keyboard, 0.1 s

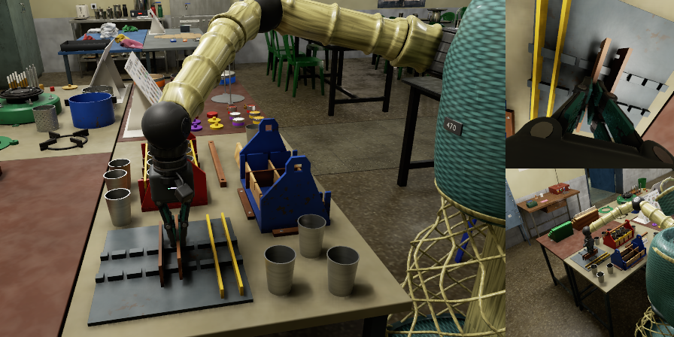R -159 464 723, 0 100 1, -98 0 -19, 5. Base. Camera 1337, -1 41 91, 100 1 0

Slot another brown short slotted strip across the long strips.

> d6 r20 w8 e3 x5
